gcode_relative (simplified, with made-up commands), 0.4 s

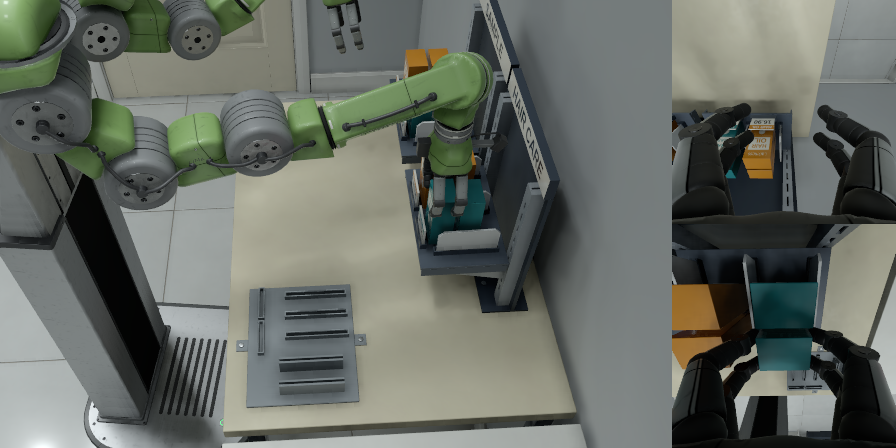R 620 -34 250, 0 0 -100, 14 -99 0, 50, tips 19 -33 146, 18 34 146, -18 33 146, -18 -33 147. L 436 372 289, 22 2 -98, -10 99 0, 74, tips 19 45 146, 18 -45 147, -18 -45 146, -18 45 147. Base. Camera 501 -847 1158, -5 63 -78, 100 7 -1

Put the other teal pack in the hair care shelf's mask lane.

T1 G91 G1 X0.7 Y0.6 Z-2.0 A0.0 B0.0 C0.0 S35.7
T1 M100 (thumb) 0.1 -2.7 0.3
T1 M100 (index) 0.0 3.2 0.8
T1 M100 (middle) 0.0 3.1 0.8
T1 M100 (ring) 0.0 -3.0 0.8
T2 G91 G1 X0.0 Y0.0 Z0.0 A0.0 B0.0 C0.0 S74.8
